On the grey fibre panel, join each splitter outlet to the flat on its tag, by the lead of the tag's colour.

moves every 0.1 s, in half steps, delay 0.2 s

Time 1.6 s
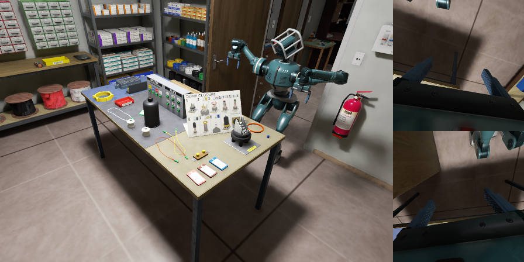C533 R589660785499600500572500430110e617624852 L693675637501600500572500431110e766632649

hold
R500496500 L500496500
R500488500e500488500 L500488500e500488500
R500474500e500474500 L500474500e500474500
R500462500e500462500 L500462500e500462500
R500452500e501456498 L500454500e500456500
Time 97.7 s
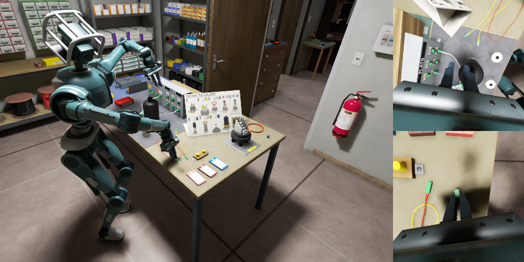C533 R470712506529594482447500415008e427621458 L439641608533594499430523432020e375590668

R427446443500500500500e454460424 L552574399486512501500
R433458449e455472435 L554576396486512501500
R452470461 L555574395486512501500
R468482473 L555576395486510501500
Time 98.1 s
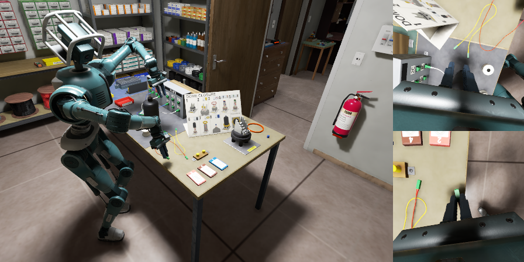C533 R458701496529594482447501415008e420612444 L448654590530595490426517435020e391588658

R485492487 L555574395484510500500e580536424
L555576395484512500500e573544420
L557576396486512498500
L557576396486512498500
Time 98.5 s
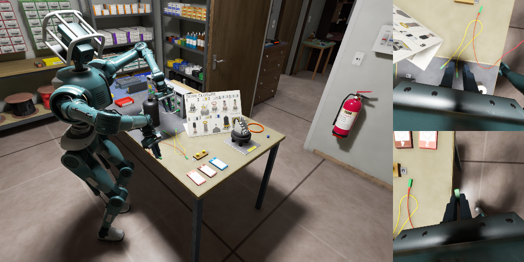C533 R450696490529594482447501415008e414609437 L459670568528594479421510440020e410594642

L555574395486510498500
L554574396486510498500
L553574404486510498500
L551570409487508497500
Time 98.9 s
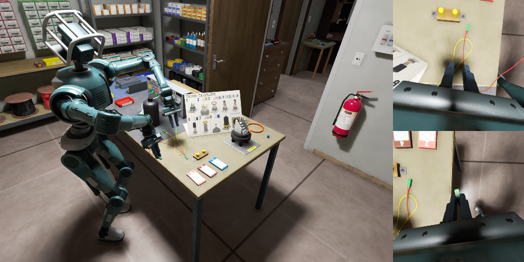C533 R450696490529594482447500415008e414609437 L471686547525591467416504446020e422607625

L542560426490506497500
L532548444491506498500
L521532466
L513520482
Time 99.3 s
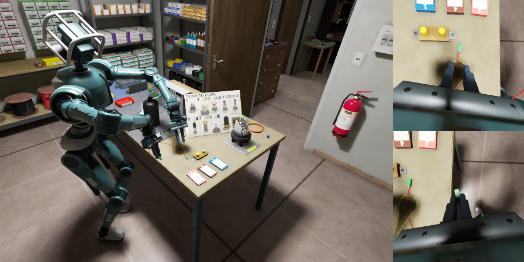C533 R450696490529594482447500415008e414609437 L480700528524588458413500451020e427624608

L508508491
hold
L502500501
hold
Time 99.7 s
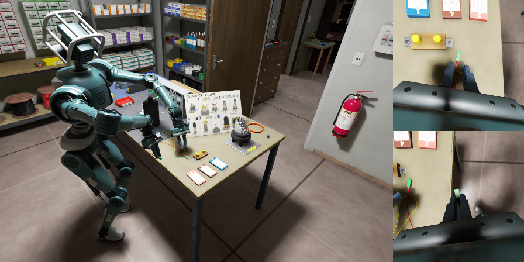C533 R450696490529594482447500415008e414609437 L483705523523587456412500453020e427630602

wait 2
L503508497
L506518492
L509532484500502500500
L511540481
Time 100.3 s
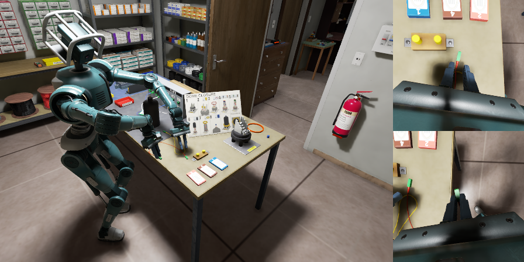C533 R450696490529594482447500415008e414609437 L484706523524587456412500453020e427631602

L511540481500502500500
L510532485
L506524490
L504514493
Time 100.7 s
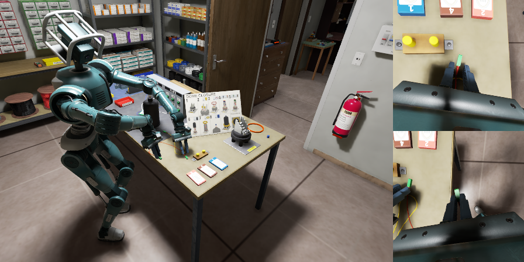C533 R450696490529594482447500415008e414609437 L486713519523587456411500454020e425637594

L503506497
hold
hold
L500500500500500500480
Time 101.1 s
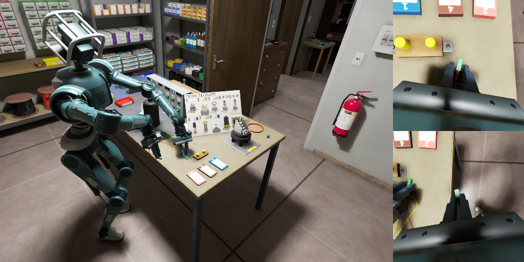C533 R450696490529594482447500415008e414609437 L486716518523587456411500454020e424641590

hold
hold
hold
hold
hold
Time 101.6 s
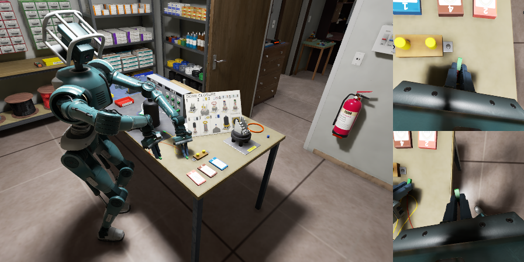C533 R450696490529594482447500415008e414609437 L486717518523587456411500454008e424641590

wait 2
R497492500500498500500 L499492502
R496482502500496500500 L497480503500498500500
R493468502500492500500 L488458511502492501500
R489458504500486500500 L476442519503486503500
R486444507500482497500 L460424534505476504500e516400561
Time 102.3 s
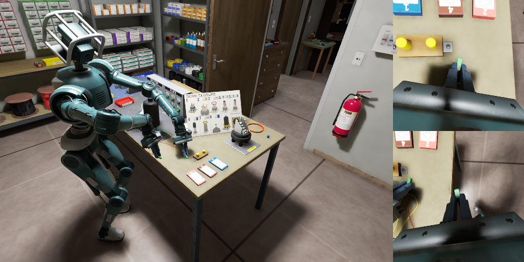C533 R450695490529594483448500415008e413608436 L486715518523587456412500453008e424639592

R484434507500480497500 L445412546505470507500
R484428507500480497500e472462481 L433404554505462507500
R482428506500478500500e469464481 L427404558505458507500
R482426506498478499500e469468481 L427404561506456505500
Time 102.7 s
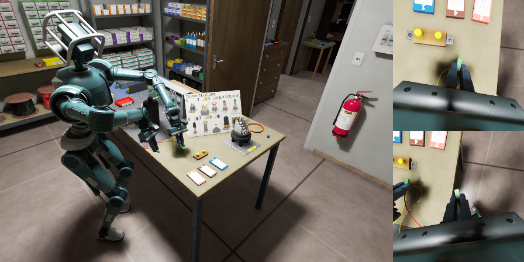C533 R447684491532594486458501409008e409603432 L479700524528588462420500440008e427620603

R481428507500478497500e467472483 L427404561505454504500
R482428509500478497500 L427404561503454503500
R484428507500478497500 L426404563503454500500
R484426507498480496500 L427402561501454498500
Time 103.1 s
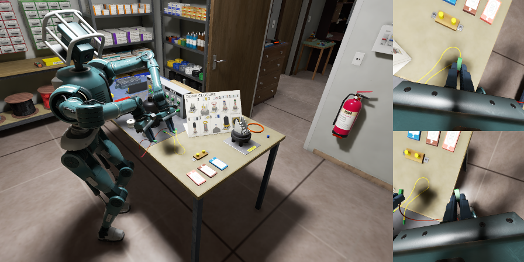C533 R444668493536593491473501404008e402597429 L464680536535590474442500419008e423596614

R484428507498480496500 L428402560501456496500e442418537
R484428507498480496500 L428404560501456496500e436422535
R484430507500480497500 L429406558500456494500e433430532
R485438505500482497500 L437416552500462494500e437444531
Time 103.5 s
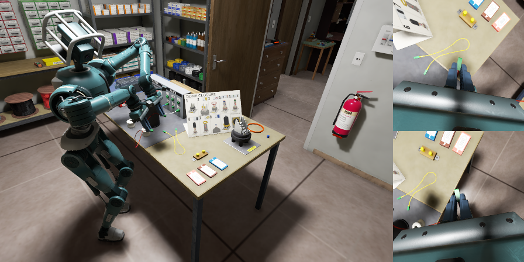C533 R440653494539592496488501401008e396592425 L449660549543589487470500404008e412579623

R488450505498484496500 L450430544500468494500e445456524
R492466503497490497500 L464452530500478497500e459470517
R497478503498494499500 L477468517498486499500
R500490500 L489486509500492500500
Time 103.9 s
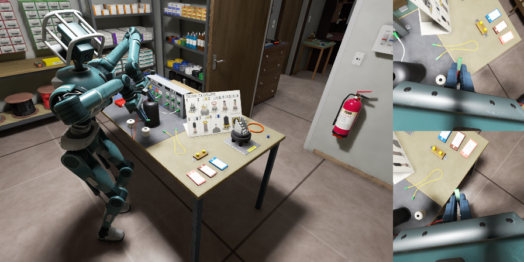C533 R437640496541591501501500400008e391589424 L436642560550587499497500400008e399567630

R500496500
hold
hold
hold
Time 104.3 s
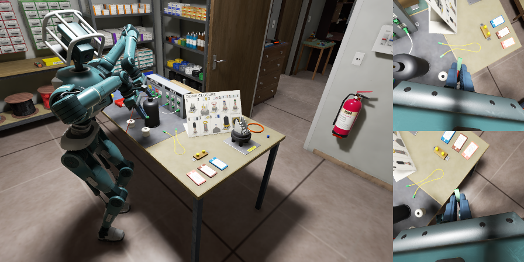C533 R436637496542591501504500400008e390588423 L433638563550587502504500400008e396564631

B500501502
B499502509
B498505520
B497508532
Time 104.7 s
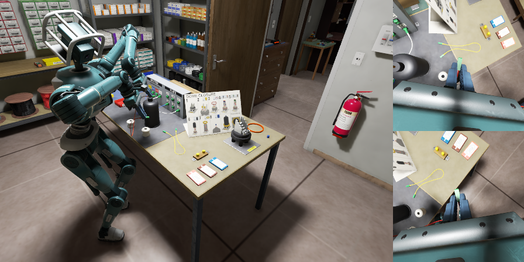C533 R436637496542591501504500400008e390588424 L433638563550587502504500400008e396564631

B497510543
B496512552
L500498500 B495514561
B494517569
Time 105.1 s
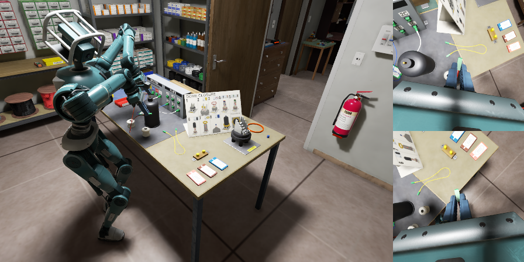C533 R439637507542591505512500401008e399588431 L430638573550587506513500401008e387564638

B493518575
B493519579
B493519582
B493519583
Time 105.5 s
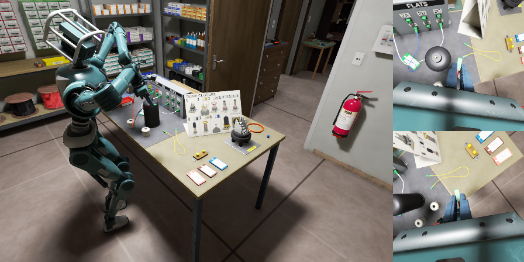C533 R441637533540591513531500405008e416588451 L420638596548587516531500405008e365564652

B492519582
B492519580
B493519577
B494517571
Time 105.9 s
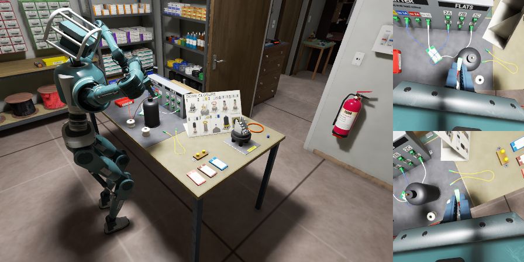C533 R436637565536591522552500415008e432588479 L401638621543587526553500415008e334564663

B495515564
B495513556
R501500498 B496511547
B497509536
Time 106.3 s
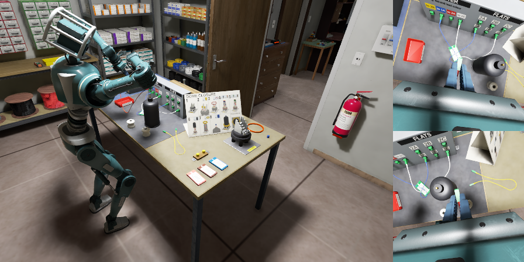C533 R426637592531591528569500428008e440588507 L380638639536587535569500428008e306564666

B498506525
B499503514
hold
hold
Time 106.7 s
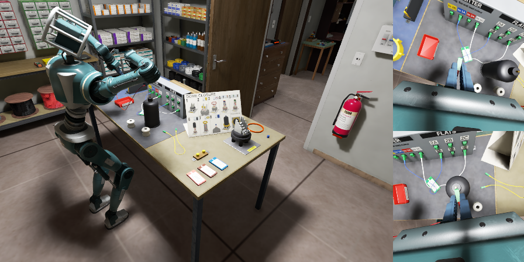C533 R418637605527591532577500436008e441588522 L367638647532587538577500436008e291564665

hold
hold
hold
hold
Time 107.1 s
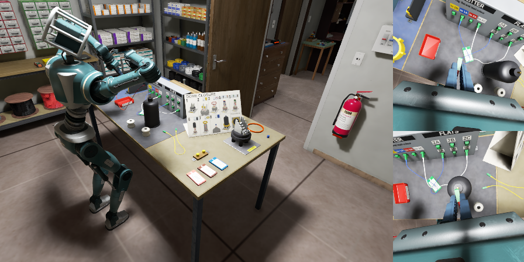C533 R418637605527591532577500436008e442588523 L366638647532587539578500437008e290564665

hold
R499504510 L505506510
R501510524500502500500 L512516520500502500500
R501520545499502502500 L520530538
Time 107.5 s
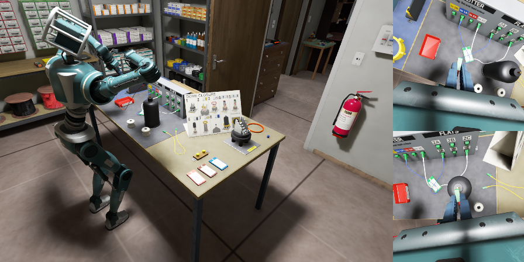C533 R418637605527591532577500436008e442588523 L366638647532587539578500437008e290564665

R500528565497504503500 L528542553500504500500
R500536584497504503500 L539554568500506500500
R502542596499506502500 L549564578500506500500e525546532
R509552597499506502500 L556572576498506499500e535548527
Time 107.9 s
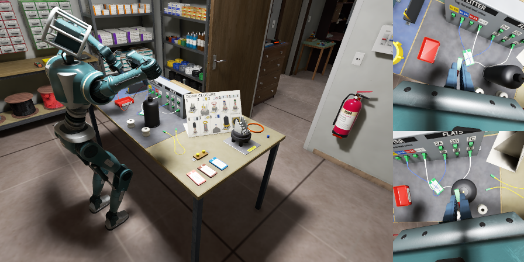C533 R418641614526591531576500435008e442587533 L370644654532587538577500436008e292569669

R516558592499506504500 L562576569500506497500
R528566581499506504500 L570580560501506498500
R539574575500506503500e494532566 L575582551500506500500
R547580569499506502500 L579584543500508500500
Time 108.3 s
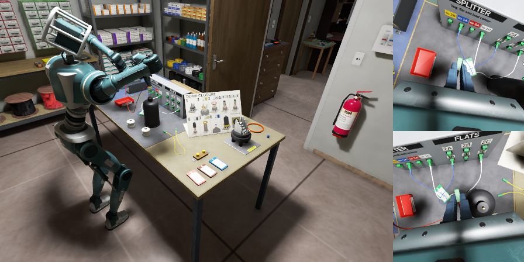C533 R420651633526593528573500432008e441588553 L381658670534587536574500432008e299579675

R551582564499506502500 L580584542501508498500
R550582558499506502500 L576584541501506498500e568566495
R547580553499506502500 L570582536500506497500e560564491
R536568541499504502500 L556570527
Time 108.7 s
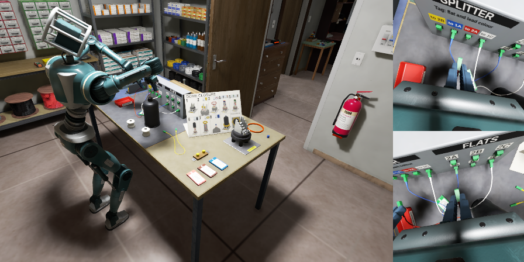C533 R429667648526593525570500429008e440596566 L396676680535587535570500429008e313593676

R525554529500504503500 L541556519
R517536517 L525536511501502498500
R509522508 L512522505e507528501
R503510503 Le499518504
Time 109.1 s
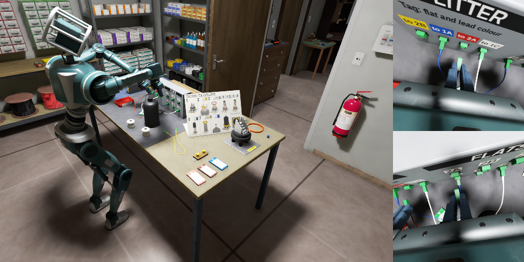C533 R436682657525594523568500427008e438605575 L408691686537587534568500427008e323605675

L500502500
L500500500
hold
hold
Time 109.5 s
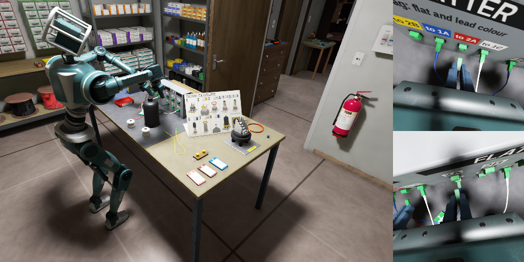C533 R437685658525594523568500426008e438607576 L409694686537586534568500426008e324609675

hold
R500498497 L501498498
hold
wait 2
L503502503
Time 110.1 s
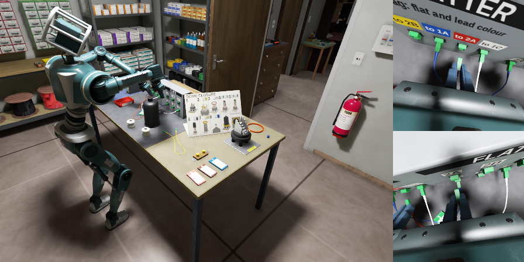C533 R437685657525594523568500426008e438607575 L410694686537586534568500426008e324609675

L508502506499502502500
L512504510
L514502514500502500500
L514502514500502500500
L514502514
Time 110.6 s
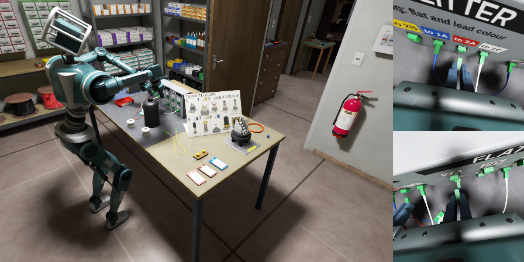C533 R437685657525594523568500426008e438607575 L411694688537587533567500426008e325610674

L514502512
L512500510
L515498513
L520498517
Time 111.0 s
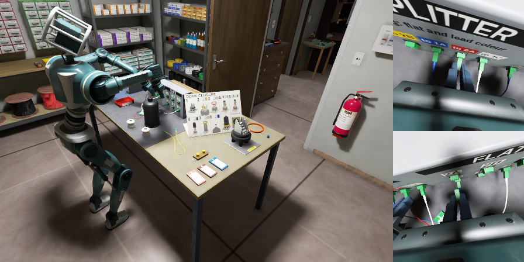C533 R437685657525594523568500426008e438607575 L414695690537587532566500425008e327612674

L523500519
L526500522
L525500524
L526500525
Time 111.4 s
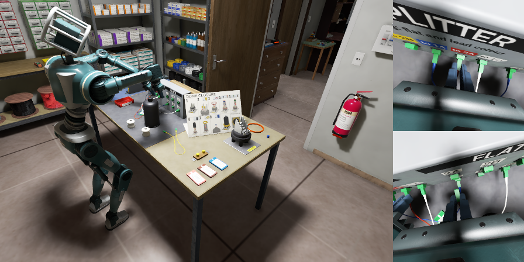C533 R437684657525594523568500426008e438607576 L414695691535588532567500425008e328614673

hold
hold
hold
L515500513
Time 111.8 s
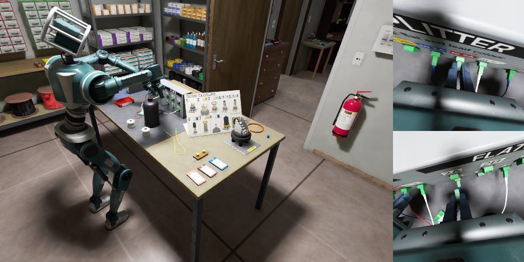C533 R437684657525594523568500426008e438607575 L415695691534589531566501425008e329615672

L509500508
L503502503
L497502497
L495502496
